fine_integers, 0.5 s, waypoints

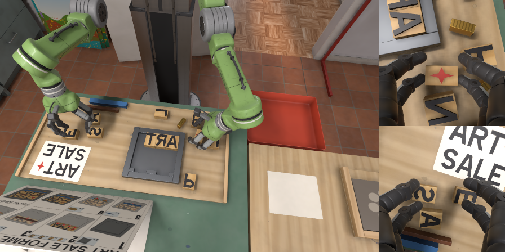R 509 -181 93, 27 8 -96, 30 -95 0, 60, tips 18 -38 147, 18 38 147, -18 38 147, -18 -38 146. L 454 220 44, -11 -47 -88, -98 22 0, 42, tips 18 29 147, 18 -29 146, -18 -32 147, -18 31 147. Base. Camera 802 214 751, -47 -3 -88, -12 99 3
50934,-18106,9318,-30350,-4731,-4317,5973,1842,-3799,14667,1842,3775,14658,-1842,3769,14655,-1842,-3812,14648,45378,22034,4425,16988,-21193,4352,4248,1842,2950,14665,1842,-2898,14639,-1842,-3181,14707,-1842,3146,14732,0,0,0

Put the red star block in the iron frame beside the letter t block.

39603,-17364,7865,-30367,-45,-7997,6011,1842,-3764,14670,1842,3826,14661,-1842,3759,14659,-1842,-3781,14650,45998,17939,8833,17515,-20878,4510,4309,1842,2925,14643,1842,-2937,14646,-1842,-2618,14617,-1842,2699,14632,12,-13,0
